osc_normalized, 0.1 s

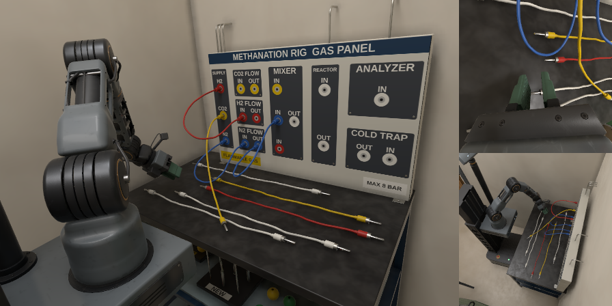R 475 258 74, 63 -36 -69, -3 -90 44, 22. Base. Camera -157 -483 485, 74 57 -35, 58 -81 -10

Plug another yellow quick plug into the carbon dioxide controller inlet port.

[-0.029, -0.021, 0.009, 0.012, -0.029, -0.102, 0.52, 0.000, 0.000, 0.000]
